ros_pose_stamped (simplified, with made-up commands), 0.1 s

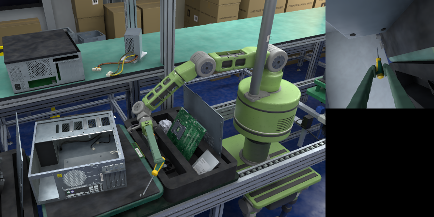R -151 788 947, -96 16 -24, 22 -16 -96, 28. Camera -1045 1199 1846, 76 -37 -53, -44 -90 0
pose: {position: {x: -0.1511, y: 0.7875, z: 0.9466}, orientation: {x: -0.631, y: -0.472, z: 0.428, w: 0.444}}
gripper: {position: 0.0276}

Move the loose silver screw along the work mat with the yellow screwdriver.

pose: {position: {x: -0.1518, y: 0.7887, z: 0.9452}, orientation: {x: -0.631, y: -0.470, z: 0.425, w: 0.447}}
gripper: {position: 0.0000}
